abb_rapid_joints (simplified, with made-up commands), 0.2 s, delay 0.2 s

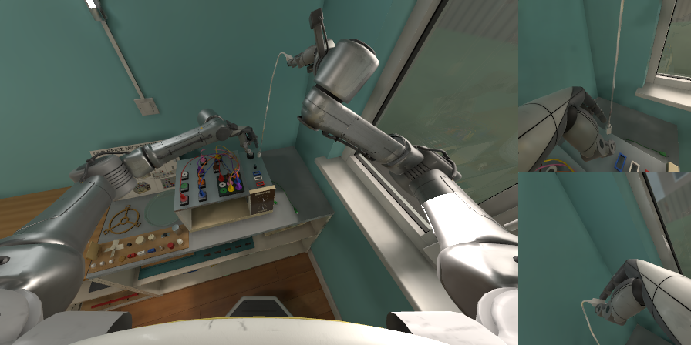R joints 59 39 -39 128 7 -95 129, 679 -98 1481, 71 58 -39, 67 -72 16, 1, tips 17 39 134, 18 63 135, 7 48 69, -11 47 61. L joints 57 37 -57 88 71 -47 37, 727 25 1119, -22 -44 -87, -90 45 0, 22, tips 14 -24 134, 16 -78 135, 7 -47 80, -11 -43 72. Torso joints 941. Base. Head 0 49. Camera 136 0 1637, 66 0 -75, 0 -100 0
T_ROB_R: MoveAbsJ [58.5,38.8,-38.8,128.2,6.8,-95.3,129.1], v10, fine, tool0;
T_ROB_R: g_MoveTo 0.7;
T_ROB_R: Set_thumb [16.6,38.6,133.9];
T_ROB_R: Set_index [17.6,62.6,134.9];
T_ROB_R: Set_middle [7.2,48.4,68.6];
T_ROB_R: Set_ring [-11.1,46.6,61.3];
T_ROB_L: MoveAbsJ [57.3,37.2,-56.6,87.6,71.0,-46.9,37.1], v10, fine, tool0;
T_ROB_L: g_MoveTo 22.1;
T_ROB_L: Set_thumb [14.2,-23.9,133.9];
T_ROB_L: Set_index [16.1,-77.8,135.1];
T_ROB_L: Set_middle [7.1,-46.7,80.5];
T_ROB_L: Set_ring [-10.8,-43.4,71.6];
Set_torso [940.9];
Set_base [0.0,0.0,0.0];
Set_head [0.0,48.7];

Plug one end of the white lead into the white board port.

T_ROB_R: MoveAbsJ [58.5,38.8,-38.8,128.3,6.6,-95.2,129.2], v10, fine, tool0;
T_ROB_R: g_MoveTo 0.1;
T_ROB_R: Set_thumb [15.6,45.7,132.0];
T_ROB_R: Set_index [18.2,56.2,132.8];
T_ROB_R: Set_middle [7.1,48.5,68.1];
T_ROB_R: Set_ring [-11.1,46.6,61.4];
T_ROB_L: MoveAbsJ [60.3,29.7,-57.4,75.5,76.2,-45.8,27.4], v300, fine, tool0;
T_ROB_L: g_MoveTo 22.2;
T_ROB_L: Set_thumb [14.3,-23.5,133.8];
T_ROB_L: Set_index [16.2,-77.9,134.9];
T_ROB_L: Set_middle [7.1,-46.9,80.7];
T_ROB_L: Set_ring [-10.8,-43.9,71.1];
Set_head [-0.1,48.7];
